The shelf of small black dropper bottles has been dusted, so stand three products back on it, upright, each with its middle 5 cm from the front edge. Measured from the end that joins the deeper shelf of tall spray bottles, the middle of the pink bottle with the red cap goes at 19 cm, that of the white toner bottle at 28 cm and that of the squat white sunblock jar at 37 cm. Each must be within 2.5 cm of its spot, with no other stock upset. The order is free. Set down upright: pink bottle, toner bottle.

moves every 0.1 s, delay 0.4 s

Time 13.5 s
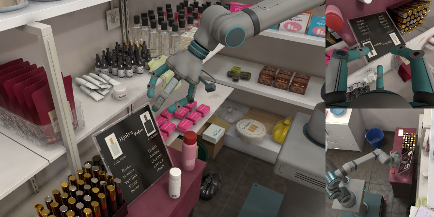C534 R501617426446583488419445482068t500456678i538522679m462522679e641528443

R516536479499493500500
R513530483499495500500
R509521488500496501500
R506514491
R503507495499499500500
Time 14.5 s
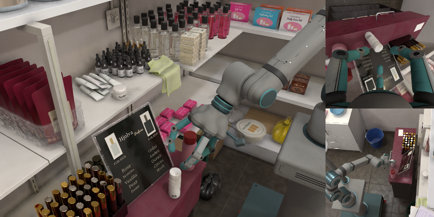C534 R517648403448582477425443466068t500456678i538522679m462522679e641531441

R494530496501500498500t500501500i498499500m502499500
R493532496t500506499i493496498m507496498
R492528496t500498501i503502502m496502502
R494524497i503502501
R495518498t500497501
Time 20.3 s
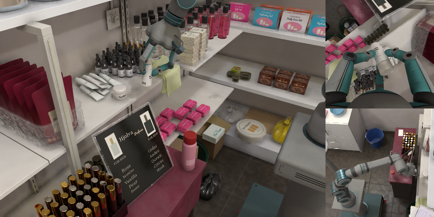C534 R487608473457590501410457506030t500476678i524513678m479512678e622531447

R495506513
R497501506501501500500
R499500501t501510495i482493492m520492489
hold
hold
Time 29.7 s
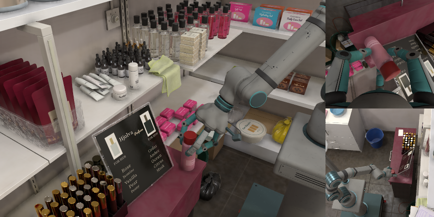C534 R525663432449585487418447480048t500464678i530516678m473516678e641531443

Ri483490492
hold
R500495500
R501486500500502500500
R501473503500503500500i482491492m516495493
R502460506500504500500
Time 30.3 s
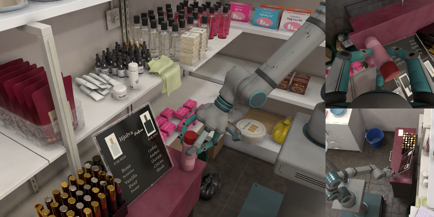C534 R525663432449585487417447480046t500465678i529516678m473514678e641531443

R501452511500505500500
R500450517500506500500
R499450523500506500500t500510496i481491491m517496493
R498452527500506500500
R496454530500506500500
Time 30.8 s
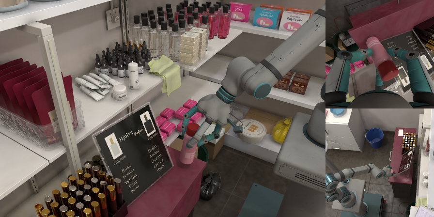C534 R526653433449585489417447483044t500467677i529516678m474513677e649530445

R495456533500506500500m517497493
R492460537500506499500
R488465541500507498500
R484471544500508498500
R480477545501508498500
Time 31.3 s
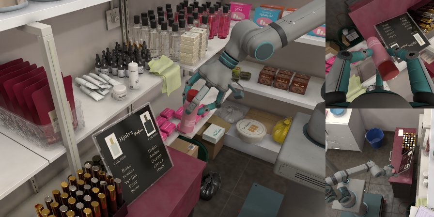C534 R525627446447585494416447492044t500467677i529516678m474513677e662528447

R476484546501509497500i481492491m517498493
R474490546500509496500
R472495546500509497500
R470498546500509497500
R470501545500509497500
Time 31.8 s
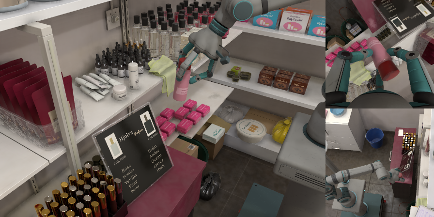C534 R518609468449586501414449503044t500467677i529516678m474514677e656527445

R472502542500508497500
R475501537501507498500
R479500531501506499500
R484500524501505499500t500508497i480492491m518498493
R490500515
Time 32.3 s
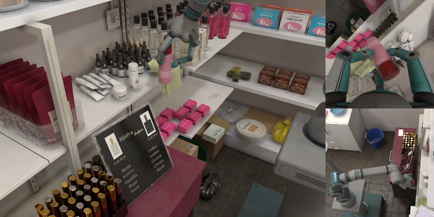C534 R503608494457590507412456518044t500468677i529516678m475515677e632529450

R494499508500502500500
R498499503
hold
R501499500501500501500
hold
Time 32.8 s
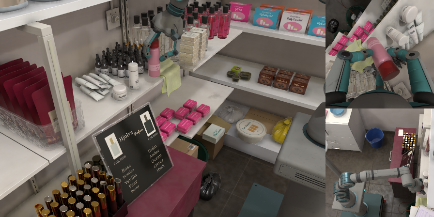C534 R492609509461592511412460527044t500468677i529517678m475515678e616534456

Rt500507497
R497500502i479492490m519498492
R493503506
R489508510500500501500
R487513512
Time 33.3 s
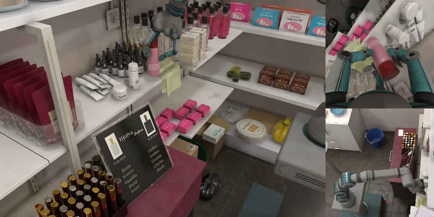C534 R492609510461591512413459528044t500468677i529517678m475515678e616534456

R489515511501500501500
R493515508m519498492
R496511504500500501500
R498509501t500506498
R500504500
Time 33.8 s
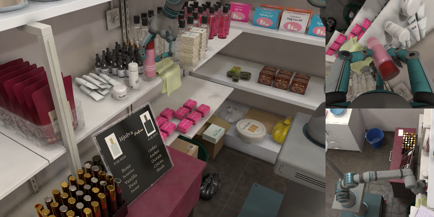C534 R487612514460591512413458528044t500468677i529517678m475515678e611537458

R500501500
hold
hold
R500501500t500505498i483494493m513497495
Rt500502499i494498498m505499498
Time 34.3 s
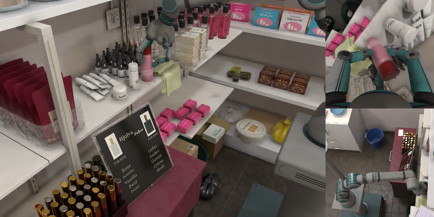C534 R485618516460591513414458527044t500468677i529517678m475515678e608538459

Rt500499500i501500500m499501500
Rt500497500i503501500m497502500
Rt500495500i504502500m496503500
Rt500486501i510506500m487508501
Rt500489501m488506501
Ri506504500
hold
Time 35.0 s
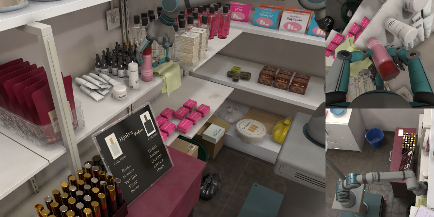C534 R485618516460591513414458527049t500466677i532518678m472516678e608538459

hold
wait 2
R502492500500500501500t500487500i511506500m489507500
R504483499t500484500i514508500m486508500
R507470498501499502500
R509462496501499503500
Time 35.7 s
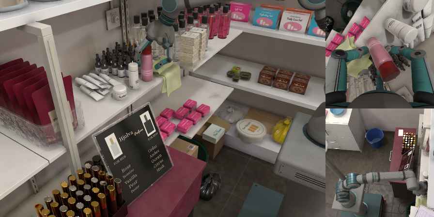C534 R485618516460591513414458527073t500454678i540523679m460523679e608538459

R514456494501499503500
R520459491501498503500
R529468484501498503500
R536480478501498503500
R538489476501499503500
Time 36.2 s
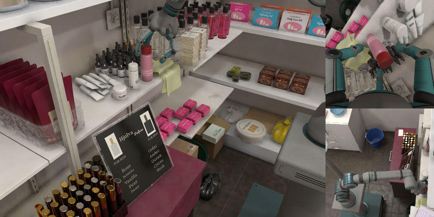C534 R488606515456589513415454526103t500439678i553531679m447530679e614535458

R536493477501499503500
R530496481500499502500
R524497485500499501500
R517498489
R510498493
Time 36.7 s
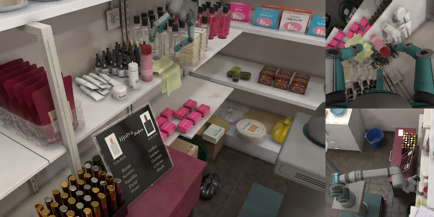C534 R504592506450585514418448523104t500438678i554531679m446531679e636527450

R505499497
R501499499
hold
hold
hold
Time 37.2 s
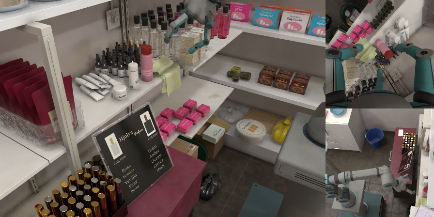C534 R515590498447584514419445521105t500438678i554531679m446531679e651526446

hold
hold
hold
hold
hold
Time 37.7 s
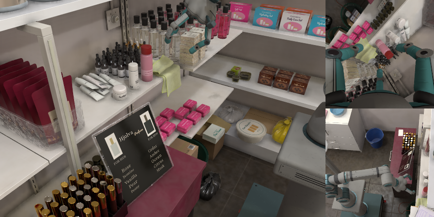C534 R516590498448584514419446521105t500438678i554531679m446531679e651526446

hold
hold
hold
hold
hold
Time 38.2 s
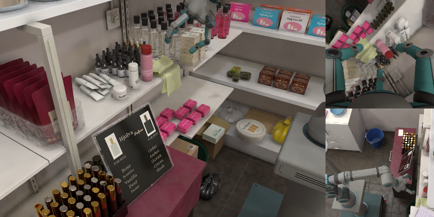C534 R516590498448584514419446521105t500438678i554531679m446531679e651526446

done
